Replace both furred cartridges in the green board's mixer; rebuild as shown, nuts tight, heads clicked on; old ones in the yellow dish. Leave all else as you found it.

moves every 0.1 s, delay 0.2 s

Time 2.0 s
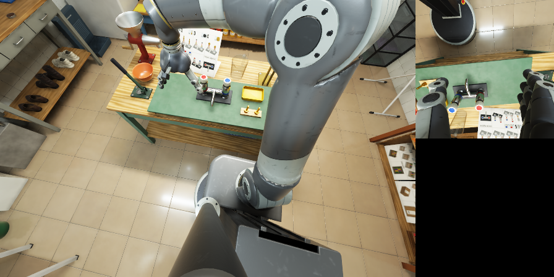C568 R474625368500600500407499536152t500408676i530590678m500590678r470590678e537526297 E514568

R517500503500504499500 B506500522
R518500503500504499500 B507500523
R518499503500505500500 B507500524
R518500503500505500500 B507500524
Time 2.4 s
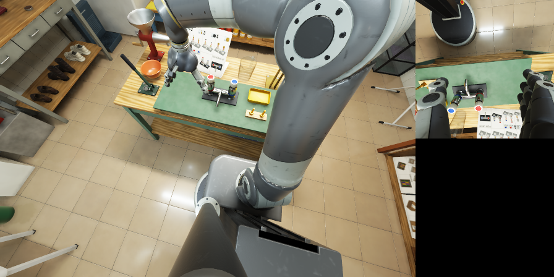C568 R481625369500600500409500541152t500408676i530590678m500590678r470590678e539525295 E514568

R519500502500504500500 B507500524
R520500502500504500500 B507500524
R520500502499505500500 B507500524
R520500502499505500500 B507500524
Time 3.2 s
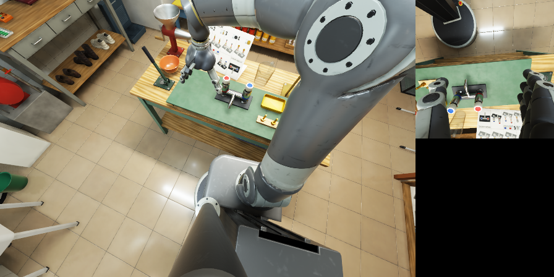C568 R498625371499600500416500554152t500408676i530590678m500590678r470590678e543522289 E514568

R521500501500505499500 B506500523
R520500499500505500500 B507500522
R519499499500505500500 B507500522
R519500500500504500500 B506500521
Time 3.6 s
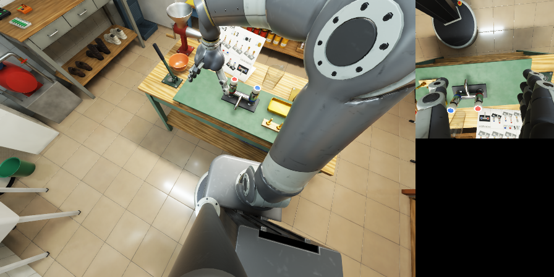C568 R507625371500600500420500560152t500408676i530590678m500590678r470590678e545521286 E514568

R517500499500504500500 B506500521
R517500498500504500500 B506500520
R517500499500504500500 B505500519
R517500499500504500500 B505500517
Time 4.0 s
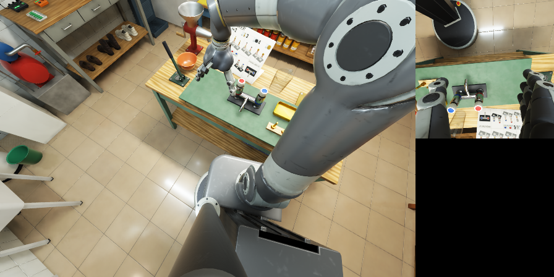C568 R515625371500600500424499565152t500408676i530590678m500590678r470590678e546520284 E514568

R516499498500504499500 B505500516
R515500498500504499500 B504500515
R513500499499503500500 B504500514
R512500498500503500500 B504500513
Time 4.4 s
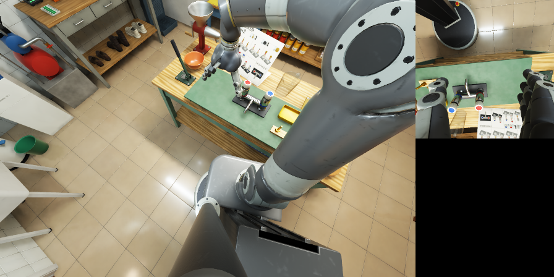C568 R522625370500600500428500569152t500408676i530590678m500590678r470590678e547520281 E514568

R512500499500503500500 B503500512
R511500498500502500500 B503500511
R510500498500502500500 B503500509
R509500499500502500500 B502500507
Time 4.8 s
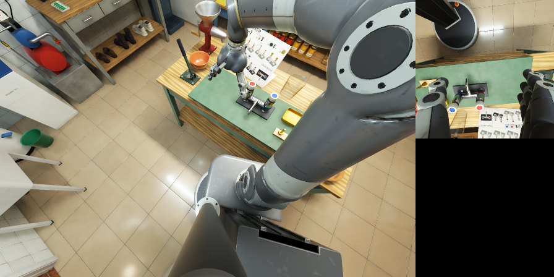C568 R528625370500600500431500573152t500408676i530590678m500590678r470590678e547519279 E514568

R508500500500502500500 B502500506
R506499499500502500500 B501500505
R505500500 B501500503
R505500500500501500500
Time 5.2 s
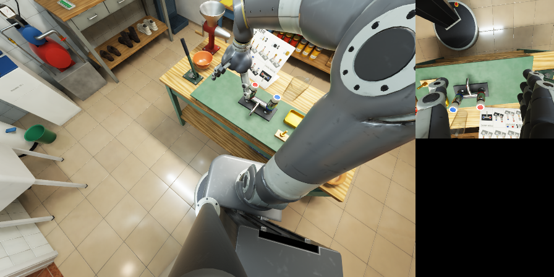C568 R531625369500600500433499575152t500408676i530590678m500590678r470590678e548519278 E514568

R504500500 B500500501
R503500500
hold
R501500500
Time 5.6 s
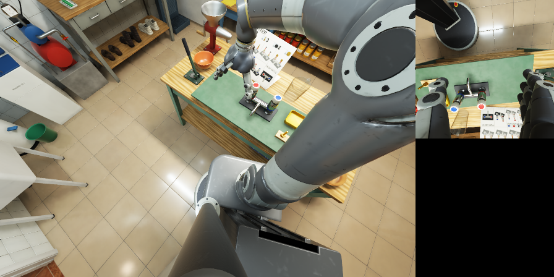C568 R533625369500600500434499575152t500408676i530590678m500590678r470590678e548519278 E514568

hold
R501500500500501500500
hold
hold
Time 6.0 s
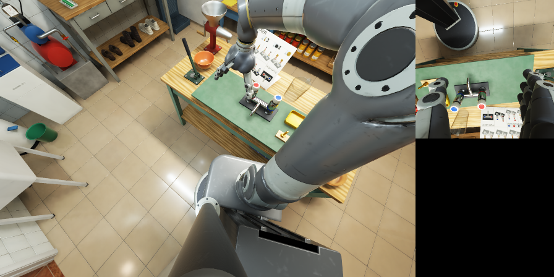C568 R534625369500600500434499575152t500408676i530590678m500590678r470590678e548519278 E514568

E499499
E483490
E455473
E422455
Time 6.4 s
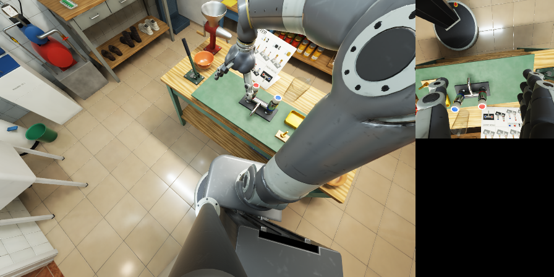C567 R532625370500600500434499575152t500408676i530590678m500590678r470590678e547519279 E513568

E400442
E397440
E415450
E448469
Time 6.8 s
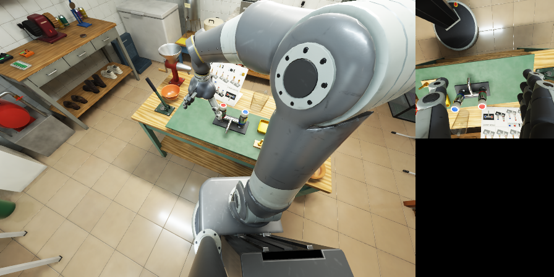C555 R481628368500600500411499545152t500408676i530590678m500590678r470590678e529522289 E491555

hold
hold
hold
hold
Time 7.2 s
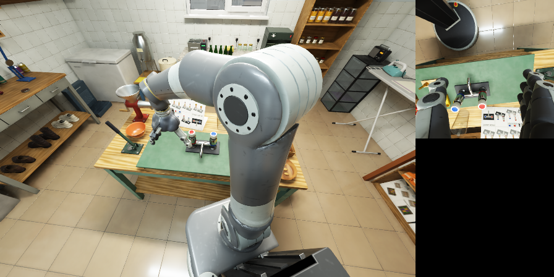C549 R458630360499600500404499528152t500408676i530590678m500590678r470590678e519524291 E481549

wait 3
Ri500507497r500507497
Ri500517491r500517491
Ri500523487r500523487
Ri500522486r500522486
Ri500516489r500516489
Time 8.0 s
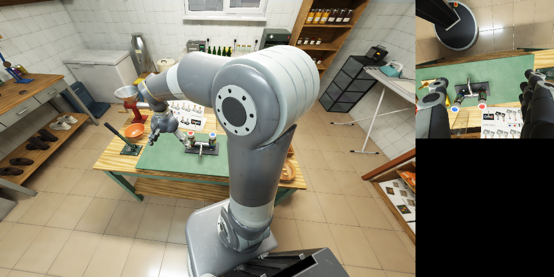C549 R457630360499600500404499528152t500408676i530600674m500590678r470600674e519524291 E481549

Ri500511492r500511492
Ri500507495r500507495
Ri500505496r500505496
R501500501t500505500m500495500
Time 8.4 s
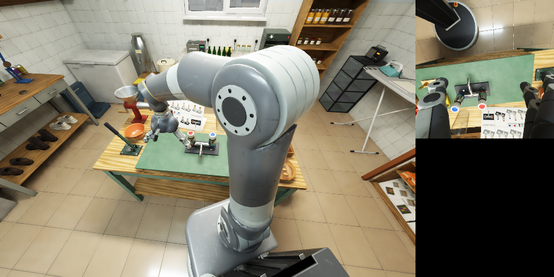C549 R457630360499600500404499528152t500407676i530621660m500590678r470621660e519524291 E481549

R506499505500499500500t500512500m500488500
R510497509i500501499r500501499
R512496511500499500500t500510499m500490499
R513496512500498500500t500508499m500490499
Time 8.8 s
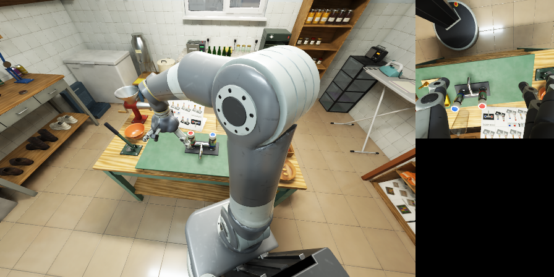C549 R459629362500600500404500527143t500415677i530624657m500582679r470624657e519524292 E481549

R516496514500498500500t500507500m500489500
R519496517500498500500t500507500m500488500
R521495518500497500500t500507500m500487500
R520495518500497500500t500507500m500488500
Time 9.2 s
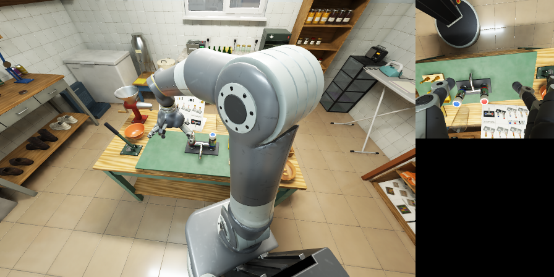C549 R465627367499600500403499525121t500425676i530624657m500569678r470624657e520524292 E481549

R520495518500498501500t500508500m500488500
R520495518500498501500t500508499m500488500
R521494518501497500500t500509500m500488500
R520494518501497500500t500509500m500489500
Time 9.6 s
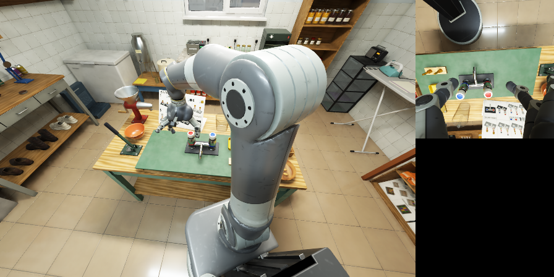C549 R474625375498600500402498521099t500432676i530624657m500554678r470624657e522524294 E481549

R520495518500498500500t500510500m500495500
R520495518500498500500t500510500m500496500
R520495518500498500500t500510500
R519495517500497501500t500510500
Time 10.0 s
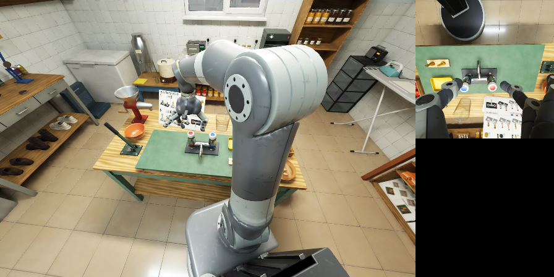C549 R483623383498600500401498517078t500442676i530624657m500544678r470624657e523525297 E481549

R519495517t500502500m500494500
R518496516500498500500t500511499i500495504m500479496r500495504
R515497514500498500500t500505500i500501500m500501500r500501500
R511497511t500505500m500505501
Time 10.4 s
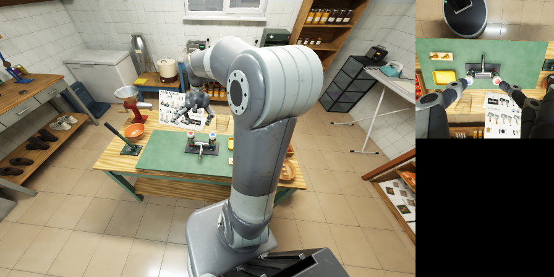C549 R492621391496600500401497513066t500451676i530624657m500540678r470624657e524526301 E481549

R510497508501499500500
R509498507
R505499505500499500500m500502500
R502500502
